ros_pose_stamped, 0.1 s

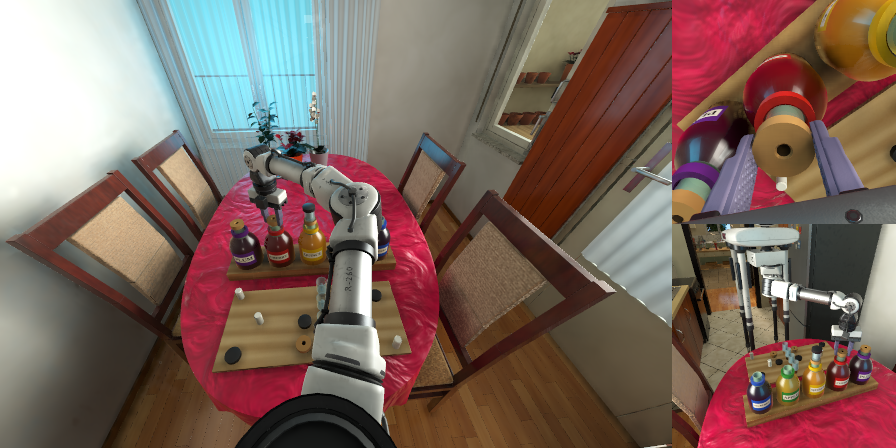R 880 76 986, 1 0 -100, -54 -84 -1, 42. Base. Head -11 40. Camera 253 -17 1468, 75 -15 -64, -20 -98 0
pose: {position: {x: 0.8797, y: 0.0758, z: 0.9858}, orientation: {x: -0.960, y: 0.279, z: -0.003, w: 0.003}}
gripper: {position: 0.0422}
base: {forward: 0.0000, left: 0.0000, turn_left: 0.000}
head: {pan: -0.199, tilt: 0.698}

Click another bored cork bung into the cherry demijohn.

pose: {position: {x: 0.8797, y: 0.0758, z: 0.9717}, orientation: {x: -0.960, y: 0.279, z: -0.002, w: 0.003}}
gripper: {position: 0.0195}
